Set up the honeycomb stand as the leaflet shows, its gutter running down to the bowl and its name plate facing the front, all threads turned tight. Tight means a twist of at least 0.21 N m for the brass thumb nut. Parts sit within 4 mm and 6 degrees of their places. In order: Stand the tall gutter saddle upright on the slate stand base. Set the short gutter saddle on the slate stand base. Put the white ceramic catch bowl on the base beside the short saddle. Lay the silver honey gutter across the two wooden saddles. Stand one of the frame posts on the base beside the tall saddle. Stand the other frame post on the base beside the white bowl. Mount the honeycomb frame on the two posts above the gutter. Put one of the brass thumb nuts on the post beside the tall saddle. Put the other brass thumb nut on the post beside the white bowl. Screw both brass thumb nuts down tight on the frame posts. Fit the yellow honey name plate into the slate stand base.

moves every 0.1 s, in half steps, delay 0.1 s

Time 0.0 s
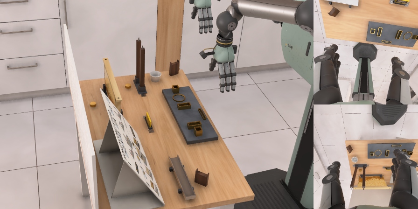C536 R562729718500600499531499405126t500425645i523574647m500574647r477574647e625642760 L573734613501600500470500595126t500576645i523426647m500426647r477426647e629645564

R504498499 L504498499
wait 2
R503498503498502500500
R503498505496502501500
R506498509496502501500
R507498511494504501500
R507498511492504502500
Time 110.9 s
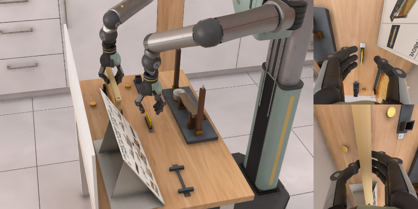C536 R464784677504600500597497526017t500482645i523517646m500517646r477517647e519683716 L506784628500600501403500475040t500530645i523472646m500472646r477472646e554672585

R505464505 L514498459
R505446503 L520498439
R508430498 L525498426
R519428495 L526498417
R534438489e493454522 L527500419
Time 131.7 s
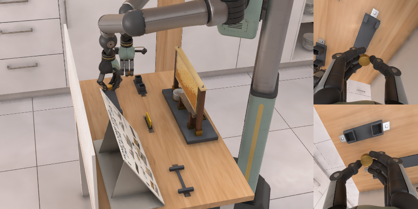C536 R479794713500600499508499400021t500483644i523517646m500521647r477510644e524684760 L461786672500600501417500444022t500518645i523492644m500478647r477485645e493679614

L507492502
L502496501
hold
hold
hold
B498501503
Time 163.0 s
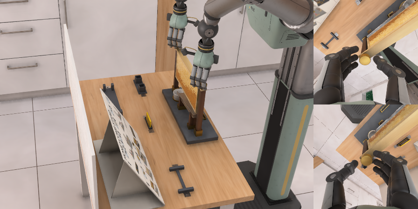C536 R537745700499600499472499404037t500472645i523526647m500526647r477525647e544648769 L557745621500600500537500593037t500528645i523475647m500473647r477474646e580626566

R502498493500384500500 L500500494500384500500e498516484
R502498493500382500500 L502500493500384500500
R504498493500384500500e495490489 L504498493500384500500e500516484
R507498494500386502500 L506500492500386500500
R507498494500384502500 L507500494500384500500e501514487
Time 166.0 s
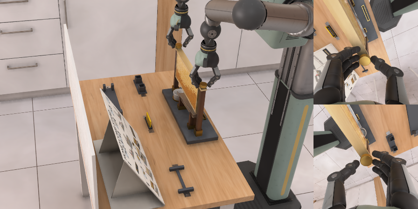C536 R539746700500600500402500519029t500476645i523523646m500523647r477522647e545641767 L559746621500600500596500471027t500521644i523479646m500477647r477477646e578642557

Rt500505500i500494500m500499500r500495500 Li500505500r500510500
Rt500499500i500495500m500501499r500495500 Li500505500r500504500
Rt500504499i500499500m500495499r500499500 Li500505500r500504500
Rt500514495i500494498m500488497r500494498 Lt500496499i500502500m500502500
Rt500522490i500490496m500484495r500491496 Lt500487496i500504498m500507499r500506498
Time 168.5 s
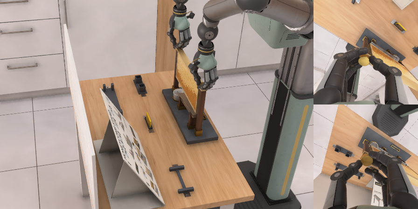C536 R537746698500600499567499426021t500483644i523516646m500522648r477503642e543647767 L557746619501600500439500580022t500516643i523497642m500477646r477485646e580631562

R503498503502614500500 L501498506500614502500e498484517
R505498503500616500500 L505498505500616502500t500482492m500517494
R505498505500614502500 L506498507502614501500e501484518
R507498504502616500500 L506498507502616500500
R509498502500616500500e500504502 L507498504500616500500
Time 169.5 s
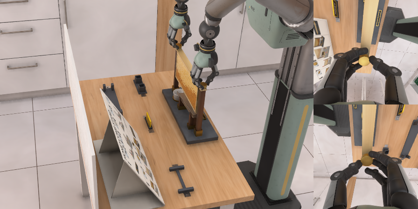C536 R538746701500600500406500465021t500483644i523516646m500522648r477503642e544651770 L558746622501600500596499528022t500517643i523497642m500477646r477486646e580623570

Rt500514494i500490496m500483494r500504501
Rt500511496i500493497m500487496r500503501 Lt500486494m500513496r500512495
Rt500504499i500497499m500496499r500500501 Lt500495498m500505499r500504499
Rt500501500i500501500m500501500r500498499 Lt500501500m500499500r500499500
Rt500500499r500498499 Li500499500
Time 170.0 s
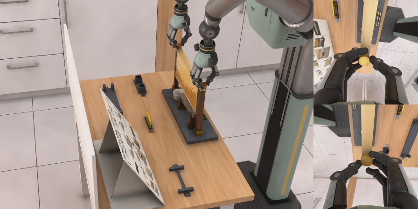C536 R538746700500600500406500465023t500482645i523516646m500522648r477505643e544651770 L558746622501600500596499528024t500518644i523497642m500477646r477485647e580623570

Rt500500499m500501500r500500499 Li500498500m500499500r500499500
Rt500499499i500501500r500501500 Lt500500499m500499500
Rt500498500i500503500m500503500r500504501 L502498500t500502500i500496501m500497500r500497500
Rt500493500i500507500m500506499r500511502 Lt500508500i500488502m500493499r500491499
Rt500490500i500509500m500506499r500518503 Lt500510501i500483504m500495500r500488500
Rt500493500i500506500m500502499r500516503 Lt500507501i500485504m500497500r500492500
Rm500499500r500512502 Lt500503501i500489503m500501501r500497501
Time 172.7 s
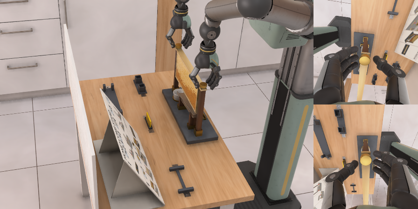C536 R539745697500600499590500543037t500472645i523526647m500526647r477525646e543644765 L558745618500600501408500462036t500528645i523474646m500474647r477474647e581634558

R507498502500394500500 L507500502500392500500
R505500503500392500500 L507498504500390500500e496510499
R505500505498392500500 L508500506500392498500
R505498505498392500500 L506498507500392500500
R503498505500392500500e502494501 L504498507500390500500e494512501
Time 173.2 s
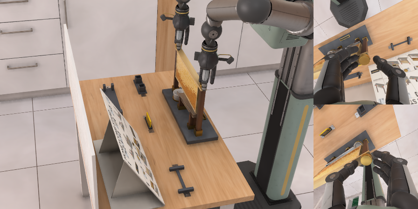C536 R540745698500600500511500599037t500472645i523526647m500526647r477525646e544643766 L560745619501600501485501401036t500528645i523474646m500474647r477474647e580638557

R501498504500392502500 L501500506500392500500e493508504
R501498504498392500500 L500500506500390500500
R501498504500400500500 L500498506500398500500
R501498504500438500500 L501498504500436500500
R502498501500478500500
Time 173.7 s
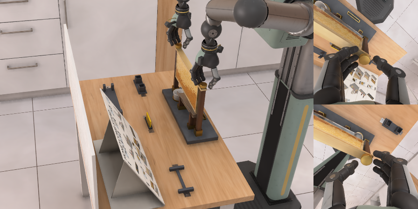C536 R540745700500600499422500562037t500472645i523526647m500526647r477525646e545642767 L560745621500600500577500436036t500528645i523474646m500474647r477474647e578641557

hold
L504500499500500500500
hold
R501500498500500502500t500501500i500498500m500498500r500499500 Lt500498500i500502500m500502500r500502500
R503502497503500505500i500499500 L503502497503500505500i500501500
R505504497504500509500t500508498i500496499m500495499r500496499e490490478 L505506497506500509500t500492498i500504499m500504499r500505499
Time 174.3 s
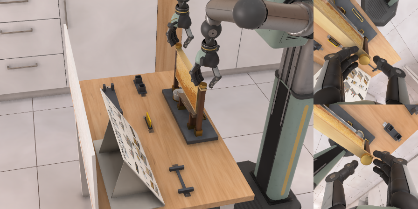C536 R540745700500600500416500554036t500472645i523526647m500526647r477525646e545642767 L560745621500600500582500443035t500527645i523474646m500474647r477474647e578642557

R505502497504500507500t500502500i500497500m500497500r500498500 Lt500498500i500502500m500502500r500503500
Rt500504501i500494500m500495500r500495501 Lt500496500i500505500m500505500r500505500
Rt500506501i500492500m500501500r500493501 L502500500t500494501i500508501m500500501r500507501
Rt500509500i500490500m500500499r500490500 Lt500491500i500510500m500499500r500505500
Rt500505500i500495500m500501500r500495500 Lt500496500i500505500r500505500
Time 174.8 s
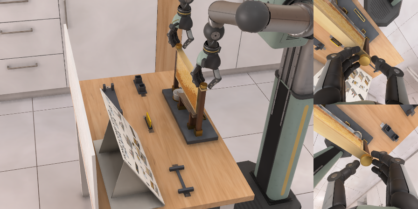C536 R540746699495600502416495554028t500477645i523520646m500523647r477520647e543640763 L560746621497600503582505443027t500522645i523480647m500477647r477480647e580643554

Rt500499500i500499500r500496500 Lt500499500m500502500r500502500
Rt500509496i500496498m500494498r500497498 Lt500491496i500504498m500509498r500507498
Rt500519492i500490496m500489497r500492496 Lt500481491i500509496m500514496r500512495
Rt500522490i500489496m500488497r500491496 Lt500475487i500512495m500516495r500515494
R502498500500508500500i500488496m500487497 L504498499500508502500t500477489m500516495
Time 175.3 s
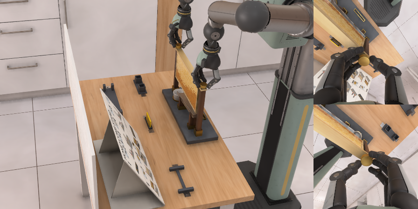C536 R540746699495600502416495554023t500482644i523516646m500523646r477511645e543640764 L560746621497600503582504443023t500517644i523489645m500477647r477484647e580643554

R503498497500550500500t500520491m500485496r500495499 L503496497500544502500m500517494r500515494e507492496
R505498495500592500500i500486495m500484495 L505496495500582500500i500502500m500518494
R504498493500612500500t500521490m500483495r500497499e490502484 L504496493500600500500e509492494
R502498493500614500500i500485494 L502496491500604500500
R500498494500614500500 L500496492500604500500e504490501
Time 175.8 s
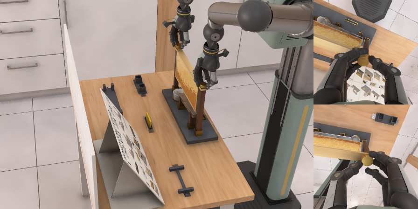C536 R540746698497600504461495592022t500484644i523516646m500524647r477503642e542641761 L560746620498600505543505410021t500515643i523497642m500476647r477484647e581642553

R499498496500618500500 L499496494500606500500e501488506
R497498497500616500500 L499496494500604502500
R498498499500614500500e500510506 L499496494500602502500e499486511
R496498499500614500500 L497498497500604500500
R496498501498614500500e506512515 L497496497500604500500
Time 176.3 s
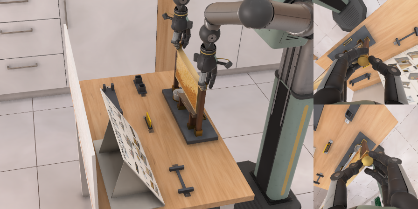C536 R539746697503600504555495583022t500484644i523516646m500524647r477502642e541643761 L559746618503600505456506410021t500515643i523498642m500476647r477484647e582639554

R496498501498616500500 L496496499500604502500
R497498503500618500500 L496498499500604502500e490480527
R499498502500614500500 L496496501500604502500
R499498504500614502500e508510516 L497496503500604502500
R499498504500614500500 L497496503500604500500
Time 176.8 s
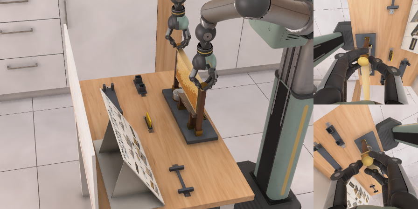C536 R537746697505600498597495478022t500485644i523516646m500524647r477502642e543647767 L557746618506600501400506498021t500515643i523498642m500476647r477484647e580634560

R501498504500612500500 L499496502500606500500e491480529
R503498503500584500500m500482494 L499496504500604502500
R502498501500554502500 L501496504500600502500
R504498499500540502500 L504498501500578500500e499486519
R504498499500538500500 L506498499500552500500
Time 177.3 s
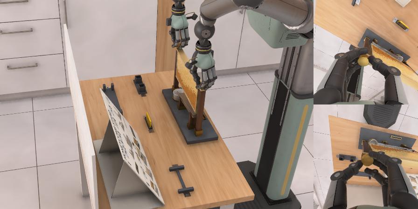C536 R537746699502600495550494413022t500484644i523516646m500524647r477502642e545650771 L556746620504600496435505576021t500515643i523498642m500476647r477484647e577630567

R504498499500538500500e502496500 L505498497500542500500
R504498499502538500500 L505498497500540500500
R504498499502538500500 L505498497500540500500t500480491m500520494
R504498499500536500500 L505498497500540500500
R503498497500522502500 L505498497500540500500m500521493r500510496
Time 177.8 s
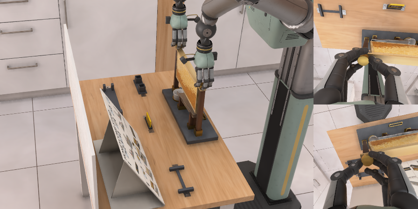C536 R537746700501600494511494401022t500484644i523516646m500524647r477502642e546650772 L556746621501600495481505598022t500515643i523498642m500475647r477488646e578627570

L503498497500538500500
L503498495500524500500t500480490m500522492r500506497e500492508
R505498497500500500500
Lm500523492r500503499
hold
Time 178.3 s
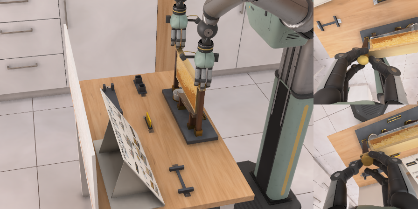C536 R537746700499600494501494400022t500484644i523515646m500524647r477502642e546650773 L557746622500600496506504600023t500515643i523498642m500474647r477492644e578626571

Rt500516493i500489496m500486496 Lt500485493m500518494r500502499
Rt500505498i500496499m500495499 Lt500495498m500506498r500501499
Rt500499500i500501500m500501500 Lt500501500m500499500r500500499
Rr500501500 Li500499500r500499500
R503498497i500501500m500501500r500502500 Li500498500m500499500r500498500
Rt500500499i500501500m500501500 Lt500500499m500499500
Rt500498500i500503500m500503500r500504501 Lt500502500i500496500m500497500r500495500
Rt500493500i500507500m500507500r500512502 Lt500507500i500489502m500495500r500487501
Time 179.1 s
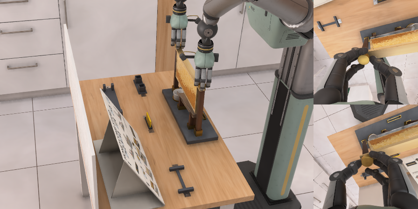C536 R537746700499600494501494400027t500481644i523517646m500526647r477504642e546650773 L557746621500600495506505600028t500518644i523496642m500472647r477491644e578626571

Rt500490500i500508500r500518503 L501498498500500500500t500511501i500482504m500495500r500482502
Rm500503499r500517503 Lt500511501i500483504m500498499r500481502
Rt500496501m500499500r500512503 Lt500506501i500488502m500500499r500492501
Rm500498500 L504500499i500494501m500502499r500499500
R502498500500494500500i500501500m500497500r500503501 L504500499500492500500i500497501m500502500
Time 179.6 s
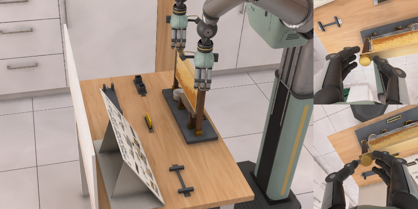C536 R537746699499600494501494400041t500472645i523525646m500531647r477524646e546650773 L556746621500600495506505600042t500528645i523477646m500469647r477472646e578625571

R501496496500460500500m500497500 L501498496500456500500m500503500r500502500
R500496494500426500500m500497500r500501500 L498496492500418500500i500499500m500503500
R502496493500412500500m500497500e494488485 L499498490500402500500m500503500
R502496493500408500500 L502500491500400500500t500499500m500503500
R504496493500408502500 L506498490500400500500e502514483
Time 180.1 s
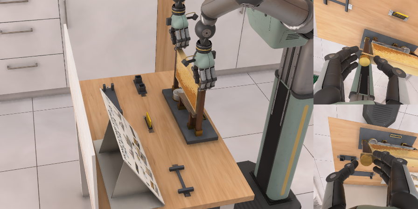C536 R537746699502600495554494416037t500472645i523526646m500527647r477525647e545649771 L556746620503600496448505585039t500529645i523475646m500472647r477474646e578628567

R507498494500408502500 L508498492500398498500
R505500495500408500500 L509498494500398498500
R505500495500408500500 L509500494498398500500
R505498497500408500500e490488478 L509500494498398500500e509516477
R507498496500406500500 L510498498500398500500e509514477
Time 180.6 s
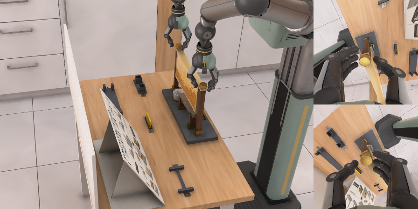C536 R537746697504600498598495479036t500472645i523526646m500526647r477526647e543647767 L557746618506600499401506515036t500528645i523475646m500474647r477474646e579633561

R509498496500408502500 L512498499500400500500e509516477
R510498498500410502500 L513500501500400500500e507518480
R508498500500408500500 L511498501500398500500e506518484
R506498500500414500500 L509498502500404500500e506512484
R504498501500448500500 L507500502500442500500e500512494
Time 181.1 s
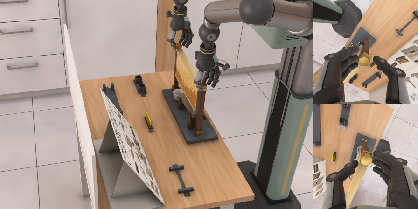C536 R539746697503600503573496569036t500472645i523526646m500526647r477526647e542643762 L560745618503600504439506421036t500528645i523474646m500474647r477474646e582637555

hold
hold
hold
hold
R502502500t500502500i500499500m500498500r500498500 L500500502t500498500i500501500m500502500r500501500
Rt500504499r500499500 Lt500497499m500501500
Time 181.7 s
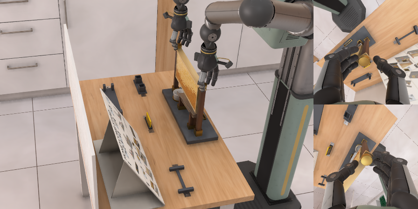C536 R539746697503600503562496579036t500472645i523526646m500526647r477526647e541643762 L560746618503600505453506412036t500528645i523475646m500474647r477474646e582639554

R502502501t500512497i500494499m500494499r500494499 L500500502t500489497i500505499m500505499r500505499
Rt500503500i500498500m500497500r500498500 Lt500498500i500502500m500503500r500502500
Rt500504500i500495500m500495500r500495500 Lt500496500i500505500m500505500r500505500
Rt500497501i500494500m500501500r500493500 Lt500495502i500507501r500507501
Ri500490500m500501500r500494500 Lt500492501i500510500m500499500r500510500
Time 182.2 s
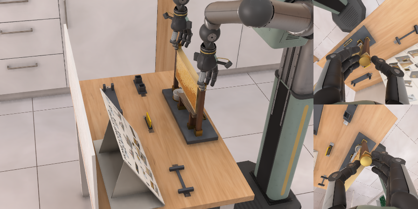C536 R539746697503600503562496579026t500478644i523521646m500522647r477521646e541643762 L559746619503600505453506412026t500522644i523479646m500478647r477478646e582639554

Ri500496500 Lt500495498i500501499m500503499r500501499
Ri500496500r500496500 Lt500489494i500503497m500509497r500503497
Rt500507498i500498499m500496499r500498499 Lt500486493i500503498m500512497r500505497
Rt500517494i500493497m500491497r500493497 Lt500488494m500511497
Rt500525489i500488495m500486495r500490495 Lt500485494i500505499m500514496r500509498
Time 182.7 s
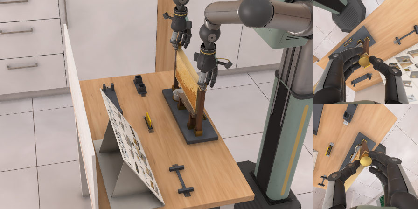C536 R539746697503600503562495579026t500479644i523515646m500522646r477514646e541643762 L560746618503600505453506412021t500517643i523486644m500479646r477482645e582639554

Rt500517493i500491497m500490497r500494498 Li500504499
R502498500500502500500t500514495i500490497m500489497 Lt500485494m500515496
R502498500500512500500m500488497 L502498500500506500500t500484493i500503499r500509497
R502498500500524500500i500489496r500499500 L500498500500516500500r500510497
R500498500500530500500t500514494m500487496 L500498498500526500500m500516495
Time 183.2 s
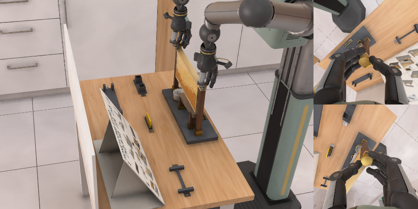C536 R539746697503600503567495574022t500482643i523515646m500522646r477507643e541643762 L560746618503600505450506414020t500517643i523491643m500479647r477482646e582639554

R500498500500532500500t500515494 L500498498500536500500t500483493
R500498500500530500500t500516494i500488496m500485496r500498500 L500498500500540500500t500480491i500502499m500518494r500511496
R500498500500530500500t500517493i500487495 L500498500498540500500t500479490i500503499r500512496e495490512
R502498501500532500500 L500498500498540500500m500518494
R502498501500528502500m500484495 L500498500500538500500
